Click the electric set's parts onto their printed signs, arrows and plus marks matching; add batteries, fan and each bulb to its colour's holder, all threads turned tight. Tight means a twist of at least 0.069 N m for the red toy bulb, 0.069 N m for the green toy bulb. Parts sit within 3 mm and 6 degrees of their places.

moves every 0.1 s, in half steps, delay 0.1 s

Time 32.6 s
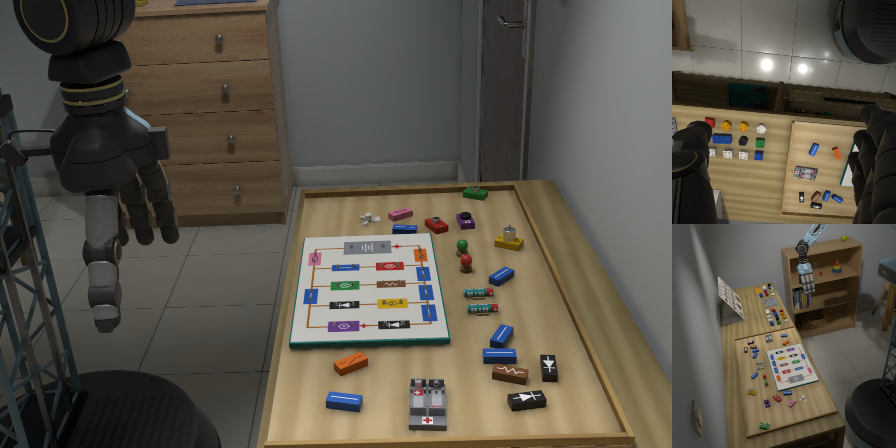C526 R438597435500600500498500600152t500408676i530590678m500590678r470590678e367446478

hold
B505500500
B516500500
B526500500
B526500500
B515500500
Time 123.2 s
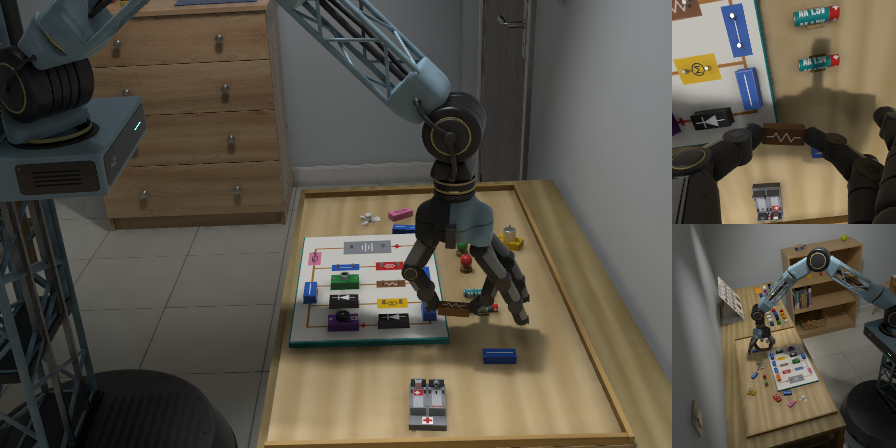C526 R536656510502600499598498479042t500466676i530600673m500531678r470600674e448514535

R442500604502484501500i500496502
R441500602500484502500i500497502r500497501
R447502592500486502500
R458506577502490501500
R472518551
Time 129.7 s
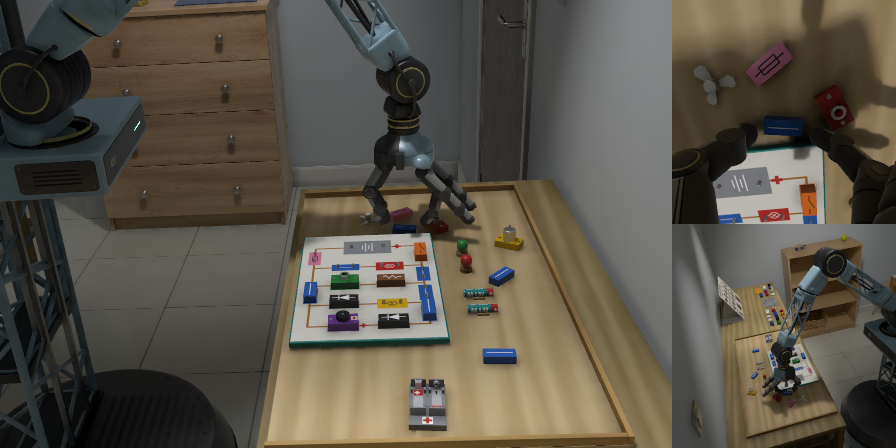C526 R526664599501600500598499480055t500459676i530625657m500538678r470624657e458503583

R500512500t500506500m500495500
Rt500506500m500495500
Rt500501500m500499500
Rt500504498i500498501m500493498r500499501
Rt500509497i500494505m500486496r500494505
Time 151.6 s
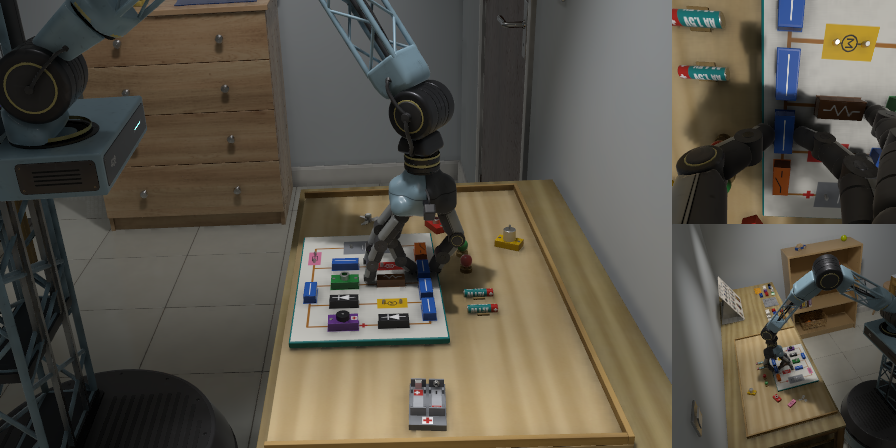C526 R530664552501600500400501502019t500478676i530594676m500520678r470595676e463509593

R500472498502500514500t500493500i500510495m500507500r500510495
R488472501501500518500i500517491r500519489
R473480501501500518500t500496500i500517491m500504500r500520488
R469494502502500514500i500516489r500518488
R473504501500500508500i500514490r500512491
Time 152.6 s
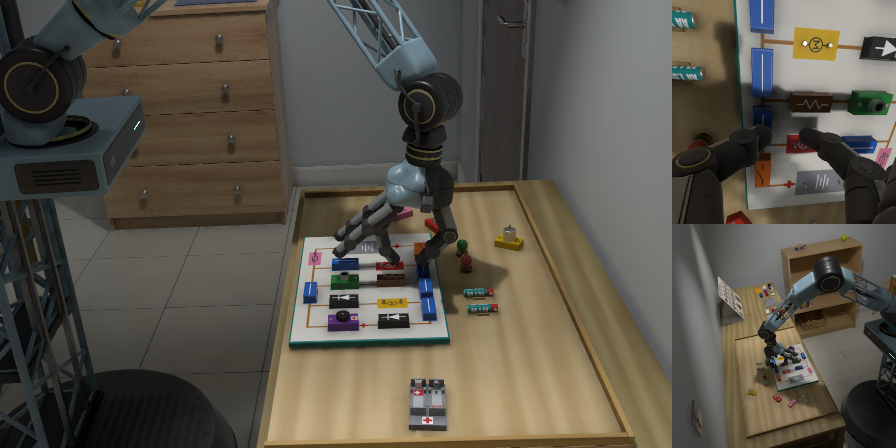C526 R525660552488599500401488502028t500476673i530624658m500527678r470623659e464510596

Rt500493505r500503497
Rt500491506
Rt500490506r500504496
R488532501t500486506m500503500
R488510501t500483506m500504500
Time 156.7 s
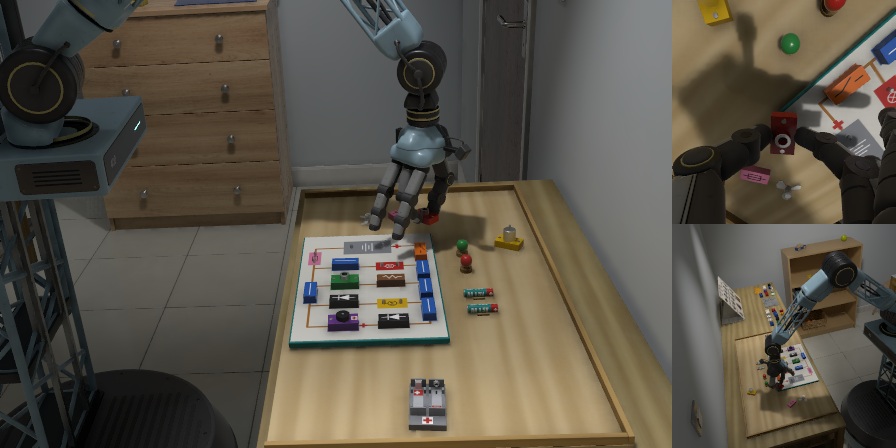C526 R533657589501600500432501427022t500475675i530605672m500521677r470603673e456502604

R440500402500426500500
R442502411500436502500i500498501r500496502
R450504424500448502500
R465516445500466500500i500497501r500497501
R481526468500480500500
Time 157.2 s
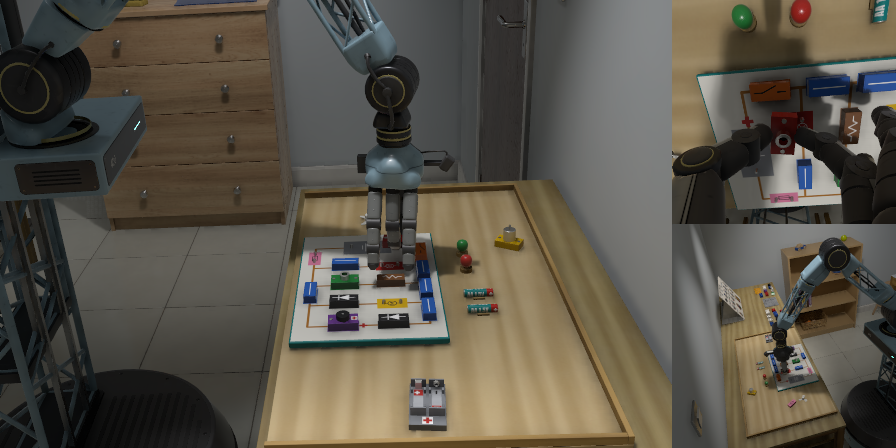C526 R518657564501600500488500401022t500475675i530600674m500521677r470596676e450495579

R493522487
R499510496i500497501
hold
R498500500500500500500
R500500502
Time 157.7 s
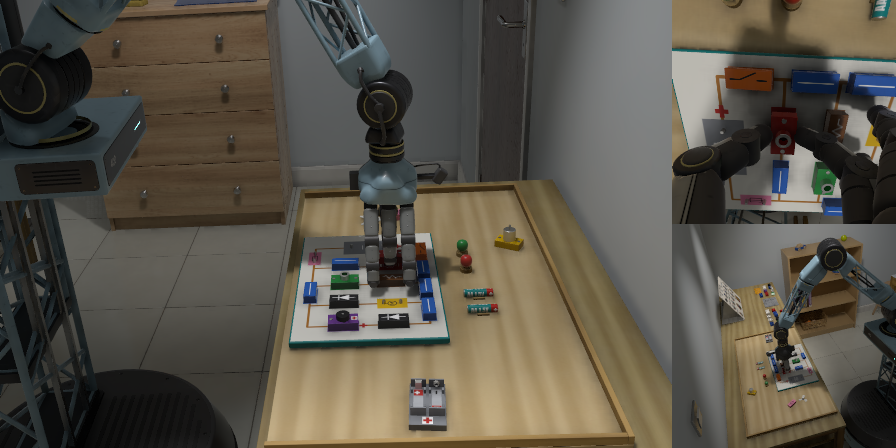C526 R516661560501600500497500400022t500475675i530596676m500521677r470594676e451497575

R500500502
hold
hold
hold
R500500502
hold
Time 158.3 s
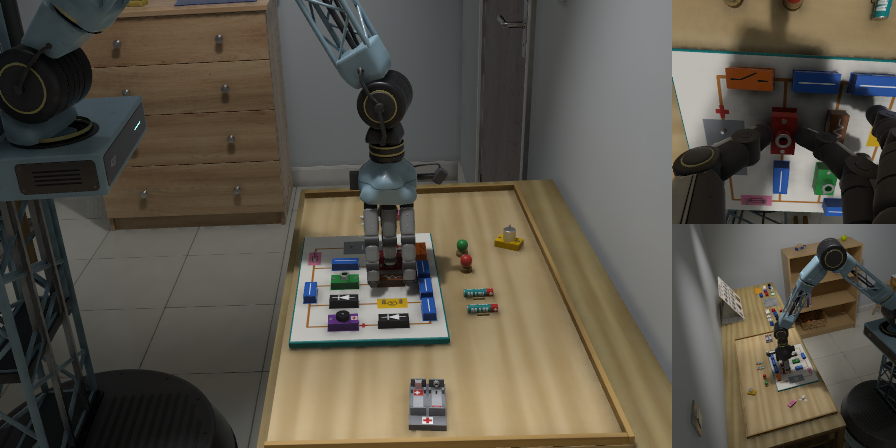C526 R516661560501600500497500400022t500475675i530595676m500521677r470594676e451497575

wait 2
Rt500513496m500480493r500501500
R500504500t500519493i500501500m500472488
R500506500t500520492m500471487
R502508500t500520492i500499500m500470487
R500510500r500499500
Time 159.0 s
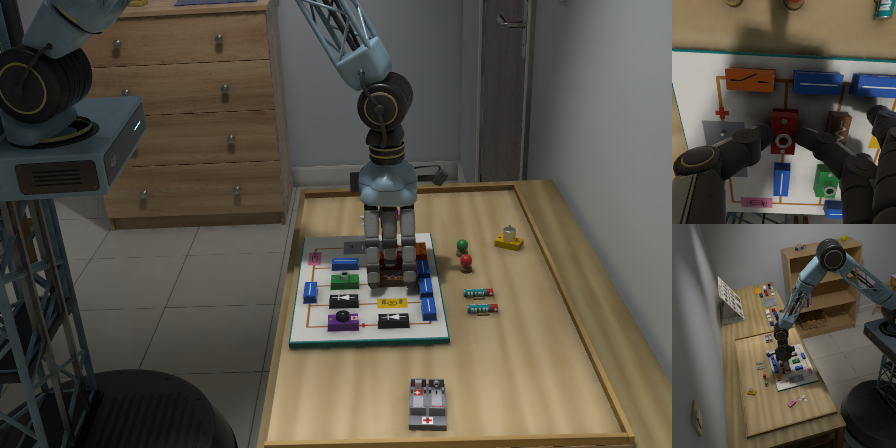C526 R516662560501600500497500400021t500476675i530596676m500521677r470595676e452498575

R500516500
R498520500
R500524500
R500524500
hold
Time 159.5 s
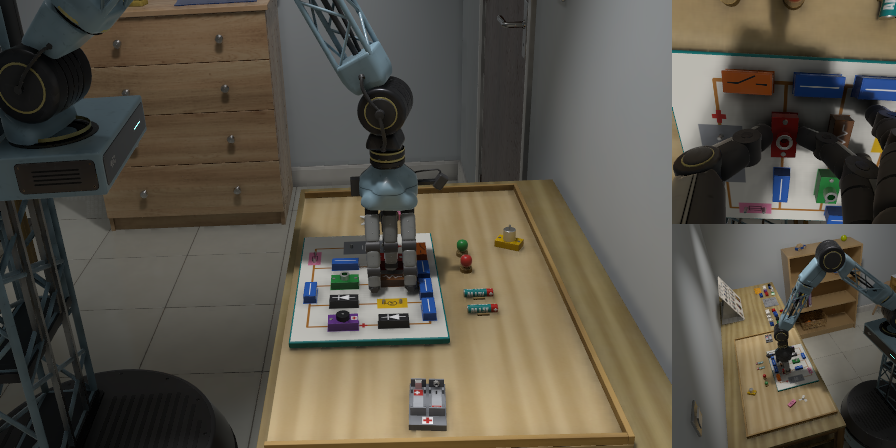C526 R516664560501600500497500400021t500477674i530594676m500521677r470594676e453499575

hold
R498510500t500514495m500476491
R498506500t500505499m500491498
R498502500t500499500m500500501
R498500500m500501500
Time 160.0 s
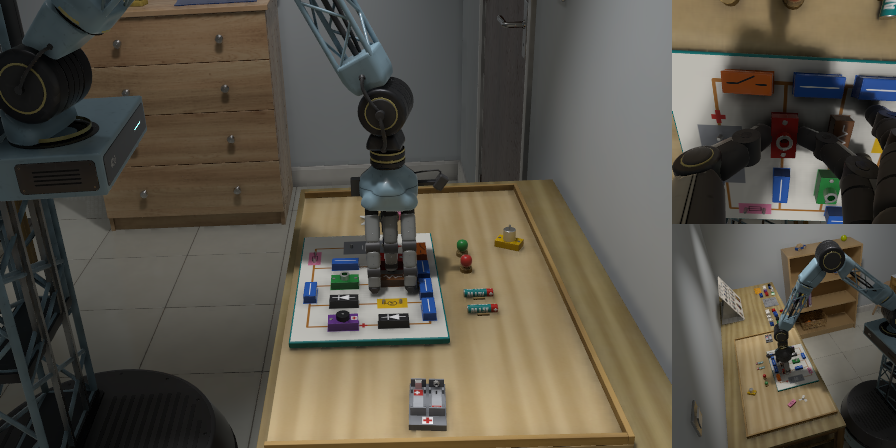C526 R516664560501600500497500400023t500476675i530594676m500522678r470594676e453499575

Rt500499500
R498496500m500500499
R498472500496500499500t500497500i500502499m500502500r500502499
R500450500494500500500t500493500i500511495m500506500r500511494
R500454494494500500500t500492501i500517491m500507500r500520489
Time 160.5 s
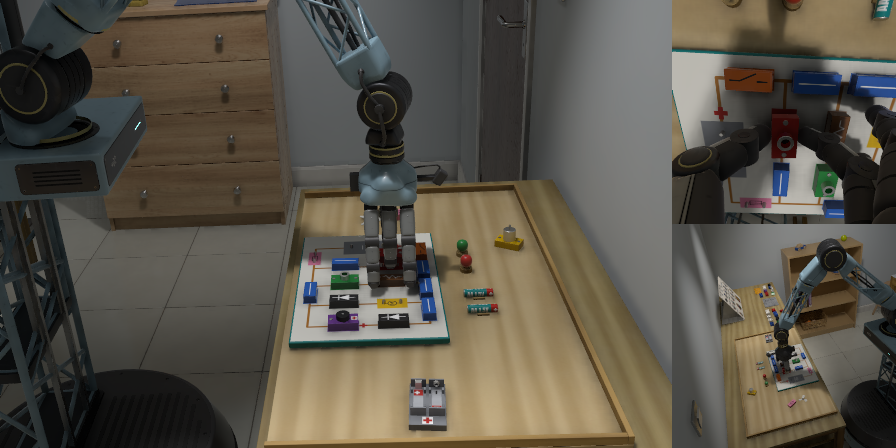C526 R516660560501600498497498400028t500473675i530595675m500525678r470595676e452497576

R499478482494500501500t500495501i500517490m500505500r500520488
R499494471494500501500i500516489m500502500r500514491
R497498470i500513491r500511492
R497502474498500500500i500510493r500508494e500502485
R499508480498500500500i500505496r500505496e503506489
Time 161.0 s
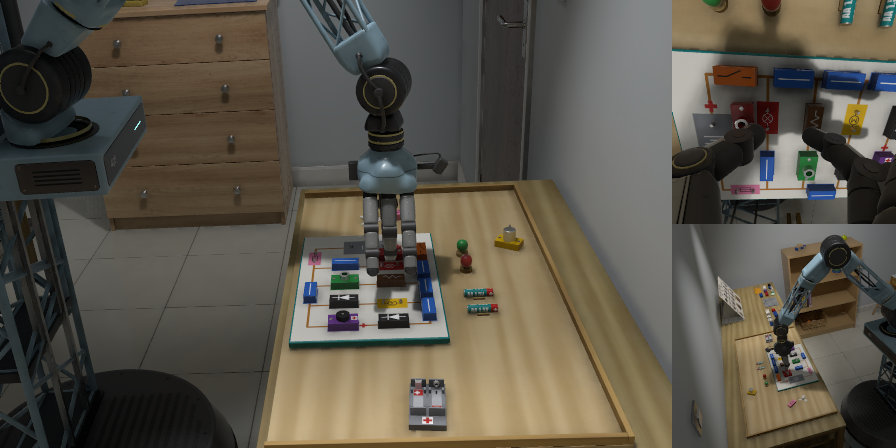C526 R516655554501600494497494400040t500467676i530621660m500531678r470621660e449494579

R499520490i500502498r500502498e511512495
R500528498e516516498
R500532500i500502498e518518498
R500530500i500503497r500503497e516518498
R500518500e510510498
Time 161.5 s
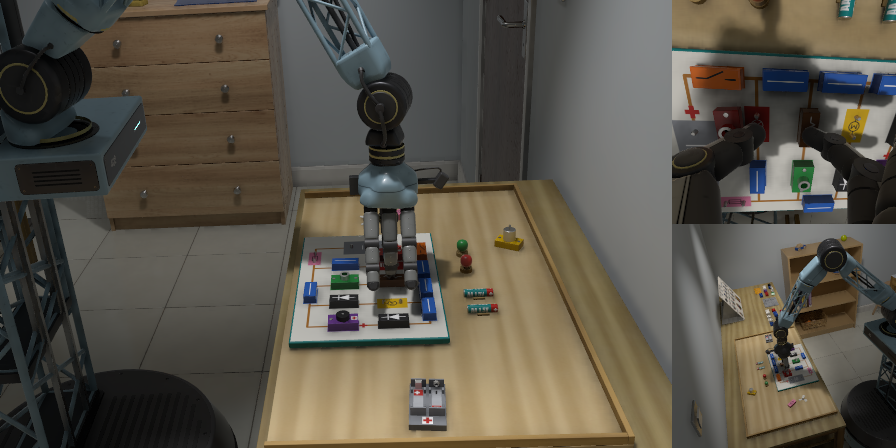C526 R516661552501600493497493400039t500467676i530622659m500530677r470622659e452497577

Rm500501502e507506496
hold
Rm500501503
R499508502
R499488502m500501503
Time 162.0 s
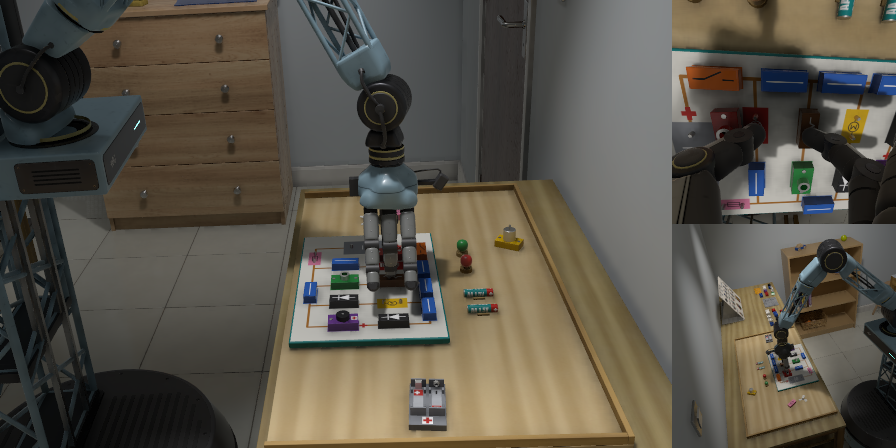C526 R516661552501600492497492400039t500467676i530622659m500530677r470622659e452498578

R499466504m500501503
R500458515504498499500m500500501
R501468535506496500500m500499499
R504488557508494500500
R505500567510492499500
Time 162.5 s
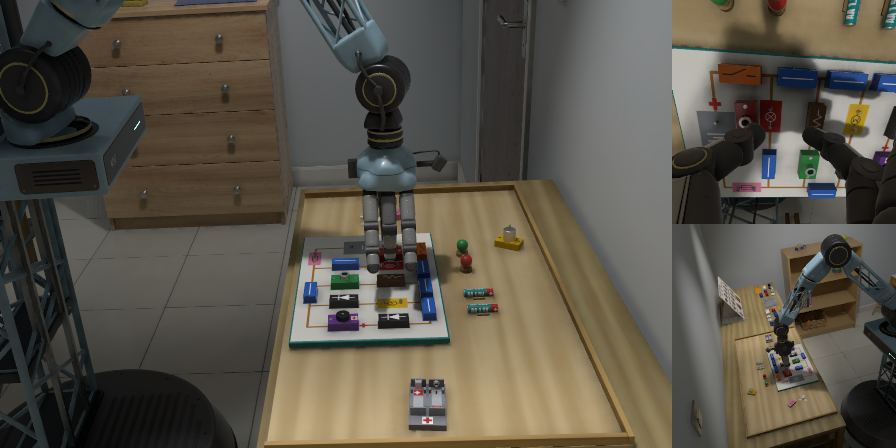C526 R516654558501600495499495400040t500467676i530622659m500531679r470622659e448493579

R503512553508494500500
R502520531504496501500
R501518512
hold
hold
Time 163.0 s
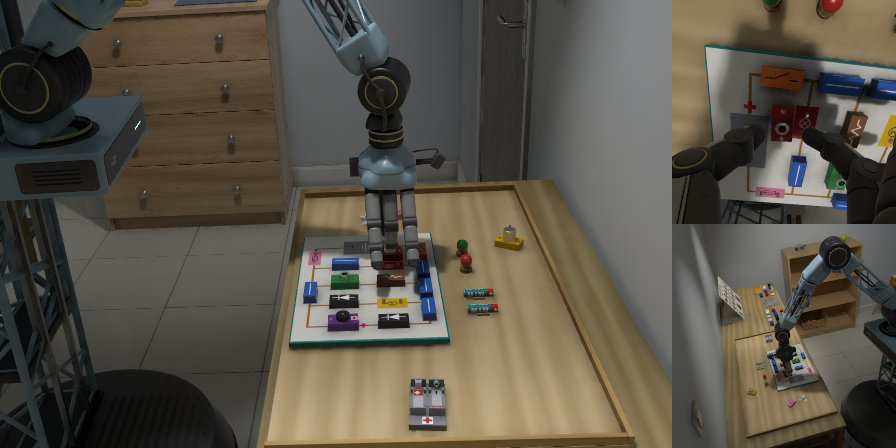C526 R516658567501600500503500400040t500467676i530622659m500530678r470622659e449494580

hold
R500516502t500502500i500503498m500497500r500502498
R499530502t500505500m500494500
R499532502
R498522500t500505500m500494500e510514489
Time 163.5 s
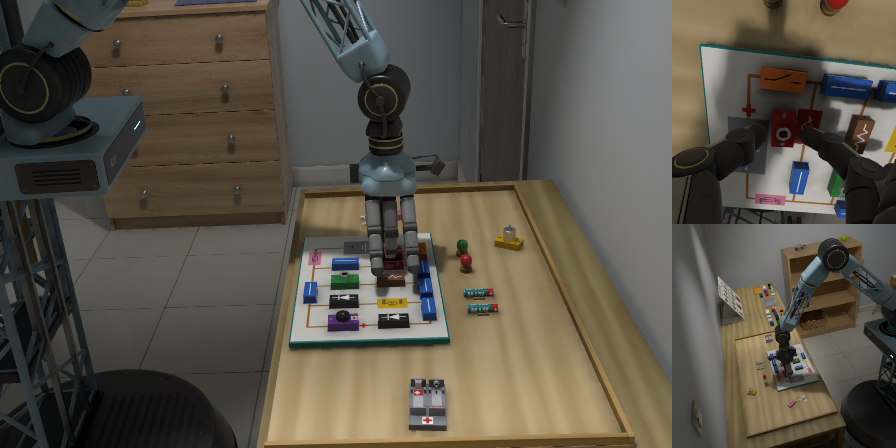C526 R516662568501600500503500400033t500470676i530624658m500527678r470622660e451496580

R500510500t500505500m500494500
Rt500505500m500494500
Rt500501500m500498499
Rt500505498i500498502m500490496r500502498
Rt500511496i500493506m500482492r500498501
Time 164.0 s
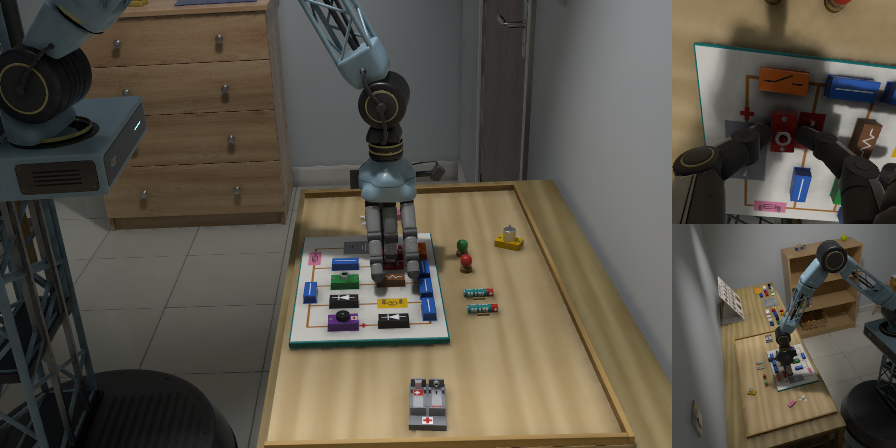C526 R516664568501600500503500400024t500474676i530624657m500522678r470621660e453498578

Rt500515494i500493506m500476490r500494505
Ri500492506m500478491r500493505
R499494496500502500500t500515495i500492506r500494504
R498480484500504500500i500492506m500478491r500496503
R499470471500506500500i500492505r500499500
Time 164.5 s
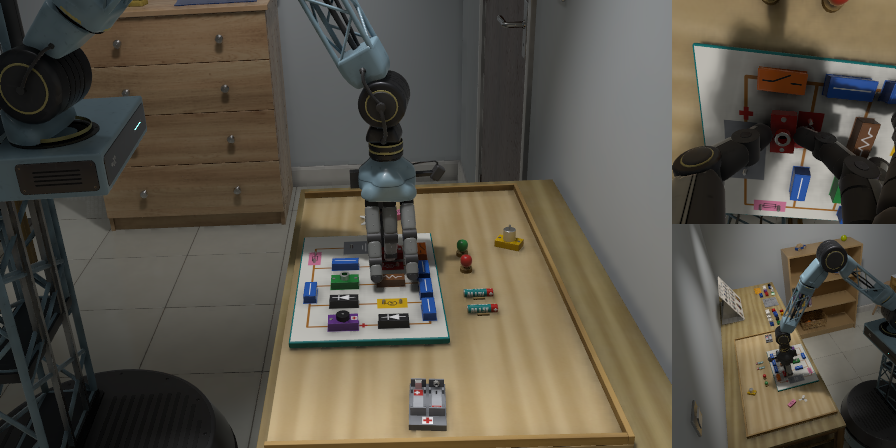C526 R516663567501600500502500400022t500475675i530614666m500520677r470608671e452498578

R499484465500508500500i500492505
R498506468500506500500i500492505r500501499
R499512480i500492505r500495503
Ri500492504r500493504
R500500500500500500500
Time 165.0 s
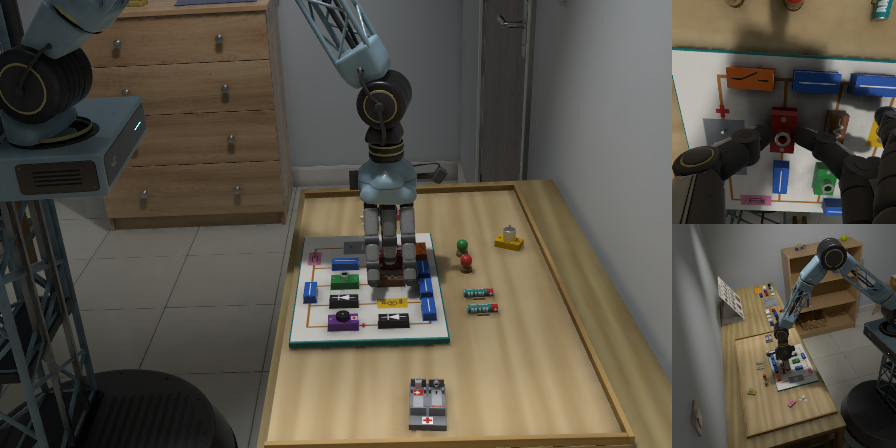C526 R516661560501600500498500400022t500475675i530601673m500520677r470606671e451497575

hold
Rt500518493i500498501m500473488r500497501
R498502500t500529487i500501500m500458477r500498501
R496504501t500533483i500499500m500452471r500497501
R498506500t500533483r500497501
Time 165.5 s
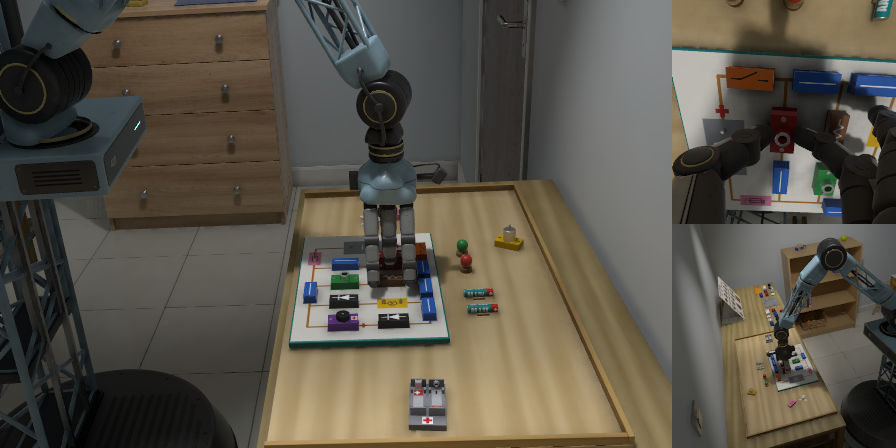C526 R516661560501600500498500400021t500476675i530597675m500520677r470599674e451497575

R500508500i500498501r500497501
R500510500m500452471r500497501
R500512500
R500518500
R500522500
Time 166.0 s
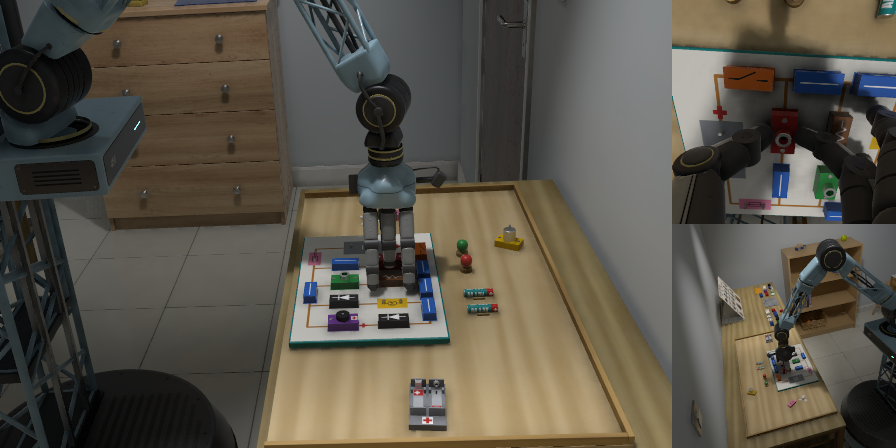C526 R516663560501600500498500400020t500477674i530595676m500520677r470595676e452498575

R498528500
R498534500
hold
hold
R499518502t500524490i500499500m500461480
R498510500t500508497i500499500m500485495
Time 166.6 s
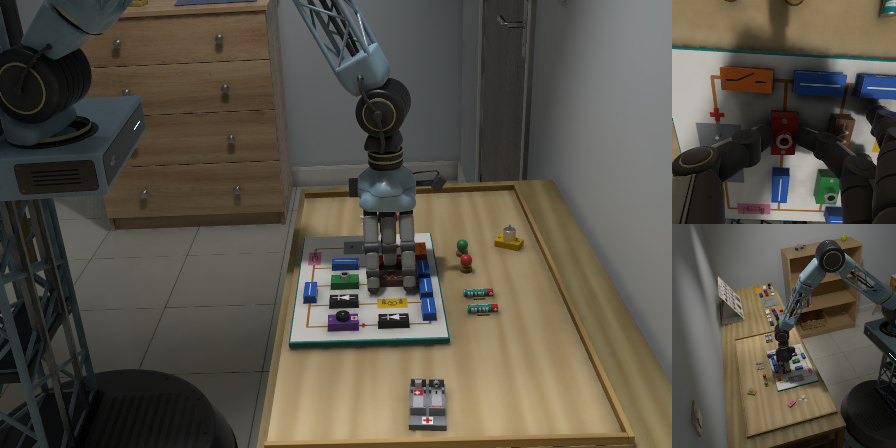C526 R516665560501600500498500400020t500477673i530595676m500520677r470595676e453499575

R498504500t500499500i500501500m500499500
R498502500i500501500m500500501
hold
R499502502t500500499m500500499
Rm500500499
R500500500
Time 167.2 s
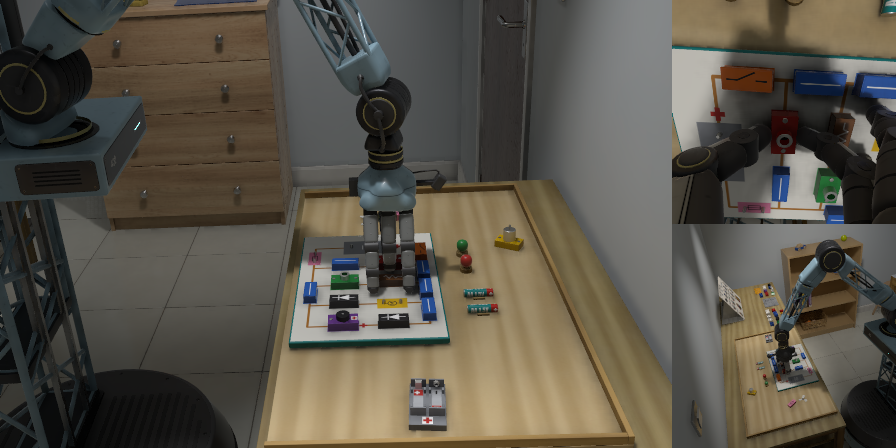C526 R516664560501600500498500400025t500474674i530596676m500523677r470595676e453499575

R500490500m500499500
R500482500
R500476500t500500501m500498500
R500476500
R500486500t500499502i500514492m500503501r500514493
